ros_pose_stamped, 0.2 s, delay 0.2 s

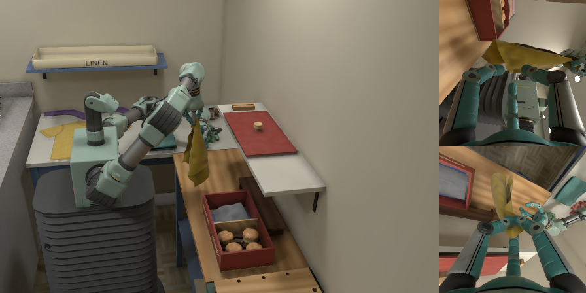R 414 43 377, 7 25 -97, 8 96 26, 0, tips 0 -6 147, 5 3 148, -6 7 149. L 473 174 196, -20 -97 -13, 46 -21 86, 34, tips 0 26 147, 22 -12 147, -22 -12 146. Base. Camera 127 -1540 1156, 22 85 -49, 97 -22 4
right_pose: {position: {x: 0.4142, y: 0.0431, z: 0.3775}, orientation: {x: 0.047, y: 0.990, z: 0.128, w: 0.032}}
right_gripper: {position: 0.0000}
right_thumb: {thumb_x: 0.0000, thumb_y: -0.0062, thumb_z: 0.1475}
right_index: {index_x: 0.0046, index_y: 0.0027, index_z: 0.1482}
right_middle: {middle_x: -0.0061, middle_y: 0.0067, middle_z: 0.1492}
left_pose: {position: {x: 0.4729, y: 0.1741, z: 0.1956}, orientation: {x: 0.743, y: 0.120, z: -0.232, w: 0.616}}
left_gripper: {position: 0.0343}
left_thumb: {thumb_x: 0.0000, thumb_y: 0.0256, thumb_z: 0.1466}
left_index: {index_x: 0.0216, index_y: -0.0124, index_z: 0.1465}
left_middle: {middle_x: -0.0216, middle_y: -0.0125, middle_z: 0.1464}
base: {forward: 0.0000, left: 0.0000, turn_left: 0.000}

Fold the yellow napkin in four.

right_pose: {position: {x: 0.4138, y: 0.0434, z: 0.3784}, orientation: {x: -0.128, y: 0.983, z: 0.121, w: 0.058}}
right_gripper: {position: 0.0341}
right_thumb: {thumb_x: 0.0000, thumb_y: 0.0178, thumb_z: 0.1316}
right_index: {index_x: -0.0254, index_y: -0.0146, index_z: 0.1225}
right_middle: {middle_x: 0.0242, middle_y: -0.0137, middle_z: 0.1225}
left_pose: {position: {x: 0.4626, y: 0.1866, z: 0.1921}, orientation: {x: 0.742, y: 0.141, z: -0.214, w: 0.619}}
left_gripper: {position: 0.0345}
left_thumb: {thumb_x: 0.0000, thumb_y: 0.0257, thumb_z: 0.1469}
left_index: {index_x: 0.0216, index_y: -0.0127, index_z: 0.1466}
left_middle: {middle_x: -0.0218, middle_y: -0.0125, middle_z: 0.1468}
base: {forward: 0.0000, left: -0.0001, turn_left: 0.000}
